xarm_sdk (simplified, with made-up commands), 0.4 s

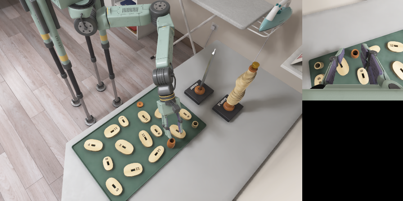R 879 -18 124, 60 -21 -77, -33 -95 0, 47. Base. Camera 1085 -377 937, -40 40 -83, 67 74 4
arm.set_servo_cartesian([879.2, -18.0, 123.5, 179.7, -39.7, -18.8])
arm.set_gripper_position(333)
base.move(0.0, 0.0, 0.0)

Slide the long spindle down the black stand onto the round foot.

arm.set_servo_cartesian([888.0, -30.8, 104.4, 180.1, -40.1, -19.9])
base.move(-0.1, 0.0, 0.0)
